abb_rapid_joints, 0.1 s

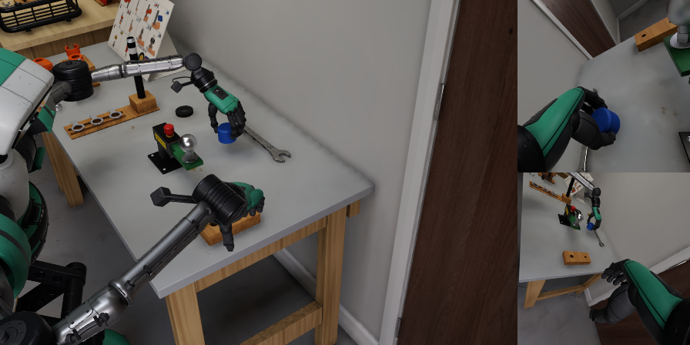R joints -50 119 80 101 128 -60 -35, 540 -149 250, 4 13 -99, 34 93 14, 66, tips 15 6 125, 21 88 126, 4 88 126, -12 88 121, -27 87 109. L joints 80 74 -62 74 111 -64 -51, 586 451 75, 0 -1 -100, -74 68 -1, 47, tips 14 -15 125, 21 -77 125, 4 -79 126, -12 -73 122, -28 -74 109. Torso joints 129. Base. Camera 483 -895 946, 11 79 -61, 98 -18 -4
T_ROB_R: MoveAbsJ [-49.7,118.7,80.0,101.4,127.7,-60.1,-34.6], vmax, fine, tool0;
T_ROB_R: g_MoveTo 66.4;
T_ROB_R: Set_thumb [15.2,6.1,124.7];
T_ROB_R: Set_index [21.4,87.5,125.8];
T_ROB_R: Set_middle [4.0,87.6,125.6];
T_ROB_R: Set_ring [-12.5,87.7,121.4];
T_ROB_R: Set_little [-27.3,87.1,109.1];
T_ROB_L: MoveAbsJ [79.6,74.0,-62.4,73.9,111.3,-63.9,-51.2], vmax, fine, tool0;
T_ROB_L: g_MoveTo 47.5;
T_ROB_L: Set_thumb [14.4,-15.3,124.7];
T_ROB_L: Set_index [21.0,-76.7,125.4];
T_ROB_L: Set_middle [4.2,-78.9,125.6];
T_ROB_L: Set_ring [-12.4,-73.4,121.8];
T_ROB_L: Set_little [-27.9,-73.6,109.3];
Set_torso [129.3];
Set_base [0.0,0.0,0.0];

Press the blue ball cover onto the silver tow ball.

T_ROB_R: g_MoveTo 66.3;
T_ROB_R: Set_thumb [15.8,5.7,124.6];
T_ROB_R: Set_index [21.1,88.0,125.8];
T_ROB_R: Set_middle [4.0,88.1,125.6];
T_ROB_R: Set_ring [-12.4,87.6,121.4];
T_ROB_R: Set_little [-27.3,87.7,109.0];
T_ROB_L: MoveAbsJ [82.3,76.8,-60.3,80.0,109.9,-67.6,-45.9], vmax, fine, tool0;
T_ROB_L: g_MoveTo 31.1;
T_ROB_L: Set_thumb [17.4,-47.4,116.1];
T_ROB_L: Set_index [20.0,-60.3,121.9];
T_ROB_L: Set_middle [4.1,-68.1,122.6];
T_ROB_L: Set_ring [-12.5,-71.5,121.7];
T_ROB_L: Set_little [-27.8,-73.4,109.3];
Set_base [-0.1,-0.1,0.0];
